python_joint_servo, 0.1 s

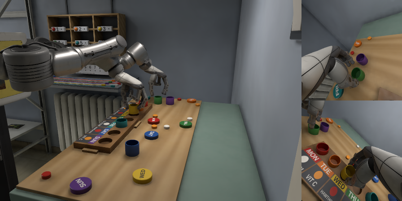R joints 87 16 -65 83 -129 82 -114, 597 182 927, 0 0 -100, 96 29 0, 34, tips 14 23 134, 26 74 135, 7 73 135, -11 46 60. L joints 43 68 -39 117 42 -104 96, 627 428 927, 0 0 -100, -64 -77 0, 51, tips 13 -17 134, 26 -84 136, 7 -85 136, -11 -43 71. Torso joints 643. Base. Camera 948 -630 1208, -31 91 -28, 95 32 0
right.servo_j([1.511, 0.275, -1.134, 1.450, -2.246, 1.431, -1.984])
right.gripper.move(0.034)
right.move_thumb(0.014, 0.023, 0.134)
right.move_index(0.026, 0.074, 0.135)
right.move_middle(0.007, 0.073, 0.135)
right.move_ring(-0.011, 0.046, 0.060)
left.servo_j([0.751, 1.183, -0.689, 2.049, 0.741, -1.815, 1.676])
left.gripper.move(0.051)
left.move_thumb(0.013, -0.017, 0.134)
left.move_index(0.026, -0.084, 0.136)
left.move_middle(0.007, -0.085, 0.136)
left.move_ring(-0.011, -0.043, 0.071)
torso.move(0.643)
base.move(0.000, 0.000, 0.000)

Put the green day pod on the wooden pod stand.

right.servo_j([1.510, 0.277, -1.135, 1.449, -2.246, 1.429, -1.986])
right.gripper.move(0.020)
right.move_thumb(0.015, 0.035, 0.132)
right.move_index(0.025, 0.067, 0.134)
right.move_middle(0.006, 0.069, 0.134)
left.servo_j([0.736, 1.176, -0.696, 2.044, 0.723, -1.801, 1.679])
left.move_thumb(0.013, -0.018, 0.134)
left.move_index(0.026, -0.083, 0.136)
left.move_middle(0.007, -0.085, 0.135)
